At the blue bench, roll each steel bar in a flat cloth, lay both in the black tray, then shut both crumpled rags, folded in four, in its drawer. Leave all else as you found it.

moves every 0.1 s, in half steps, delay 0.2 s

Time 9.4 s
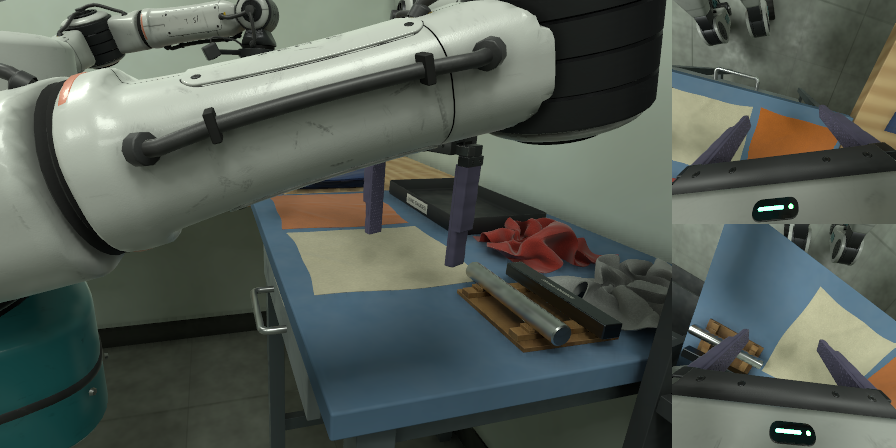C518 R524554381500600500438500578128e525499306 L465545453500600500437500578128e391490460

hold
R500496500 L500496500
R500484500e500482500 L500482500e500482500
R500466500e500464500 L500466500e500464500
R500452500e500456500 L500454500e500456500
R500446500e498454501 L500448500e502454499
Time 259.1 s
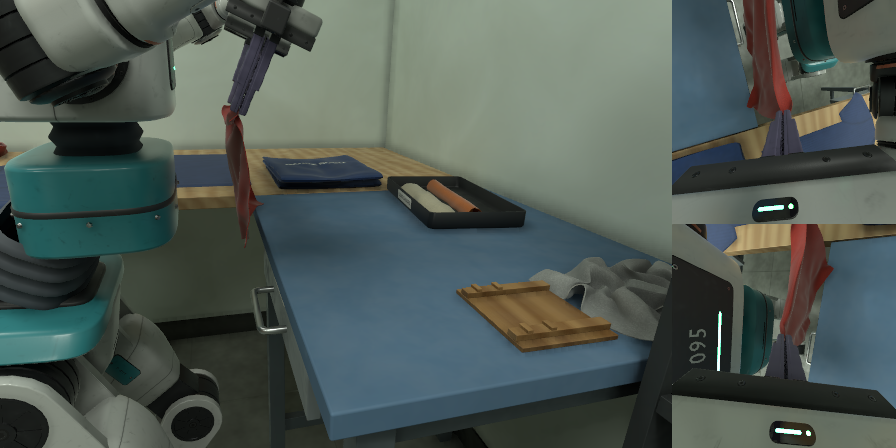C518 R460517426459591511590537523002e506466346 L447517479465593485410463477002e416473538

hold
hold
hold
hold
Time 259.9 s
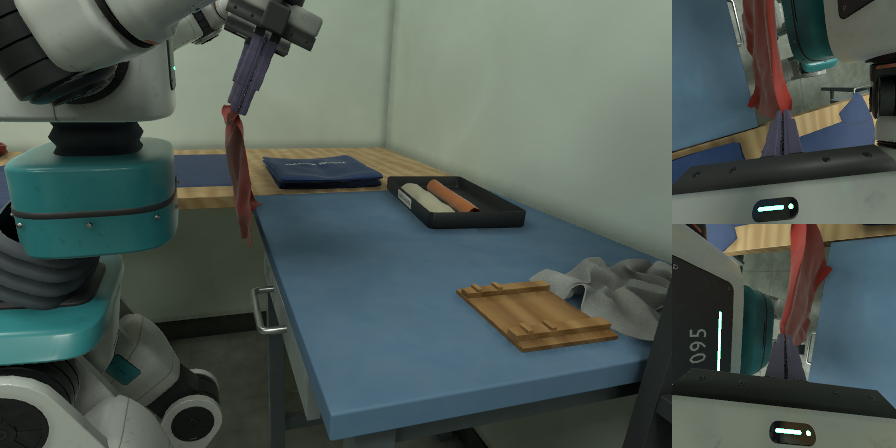C518 R460517426459591511590537523002e506466346 L447517479465593485410463477002e416473538

hold
hold
hold
hold
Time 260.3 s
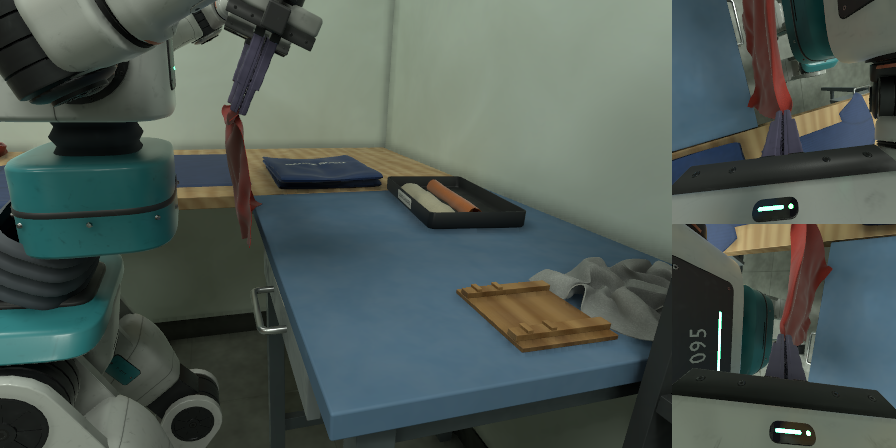C518 R460517426459591511590537523002e506466346 L447517479465593485410463477002e416473538

R498512501 L498512501
R497526499 L497526499
R496534501 L496534501
R496536501 L496536501
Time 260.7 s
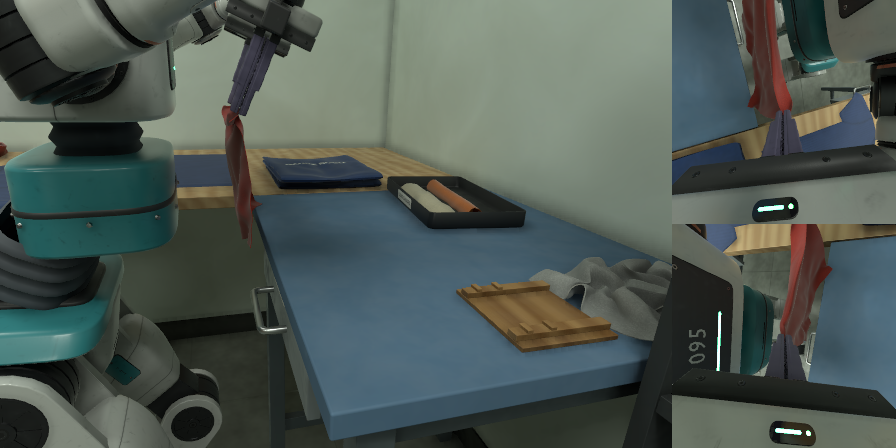C518 R460519426459591511590537523002e506467346 L447520479465593485410463477002e416474538

R496532501 L496532501e494504502
R497524499 L497526499e496502501
R497514499 L497514499
hold
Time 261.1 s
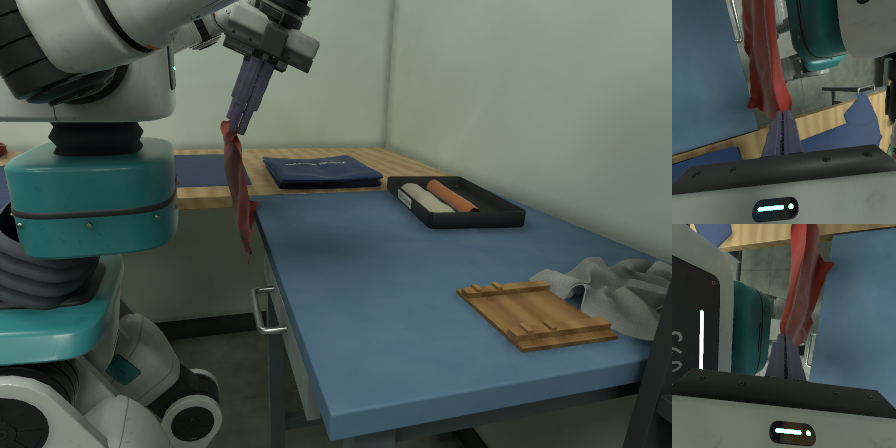C518 R459525426459591511590538523002e507470346 L446526479465593485410462477002e414476539

R500500500
hold
hold
hold
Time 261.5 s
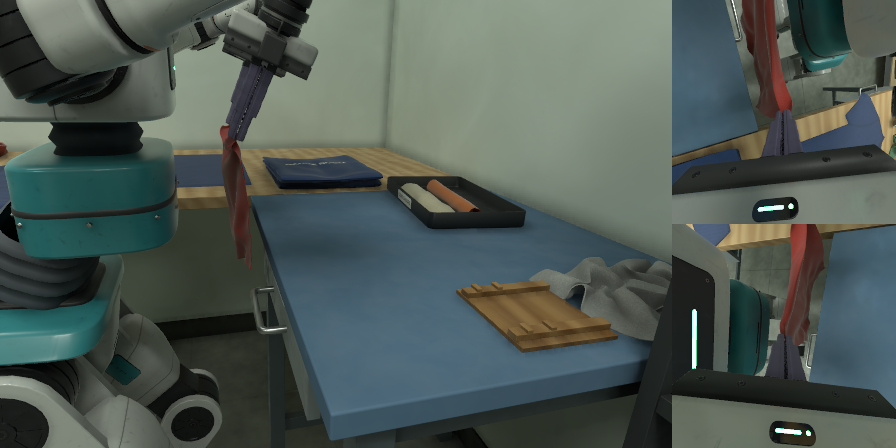C518 R459527426459591511590537523002e507470346 L445527479465593485410463477002e414477539

hold
hold
R512502504501500497500 L512500504502500499500
R524504508e498494501 L524502508502500496500
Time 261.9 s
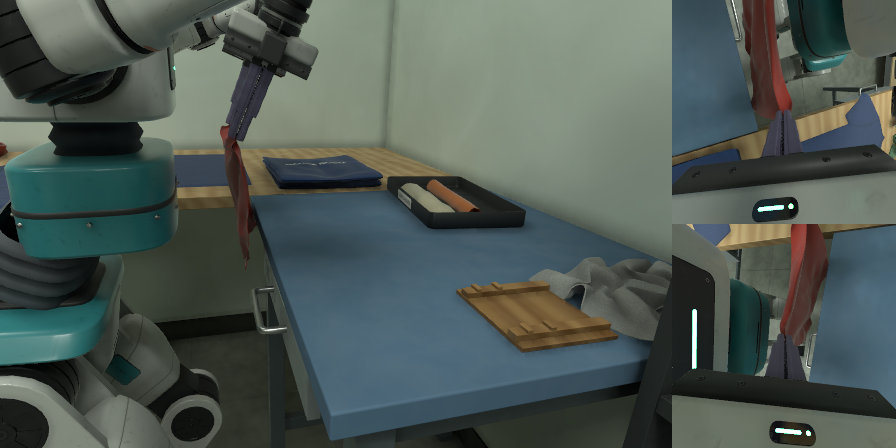C518 R459527426459591511590537523002e507470346 L445527479465593485410463477002e414477539

R533504509501500497500e498496501 L533504509
R536502510501500494500 L537504511501500494500
R539504512502500492500 L539504512503500493500
R542504513502500492500 L544504511502500492500
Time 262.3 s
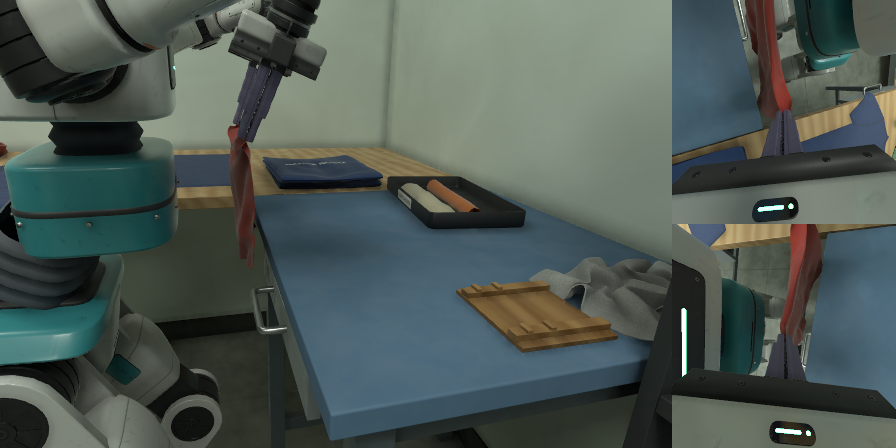C518 R464527427461592511591535524002e507470347 L451528481467593486409465477002e417476539

R545506513503500493500 L546506510502500492500
R545506513503500493500 L545506513502500492500
R545506513502500492500 L545506513503502493500
R545506513502500492500 L544506511503500493500
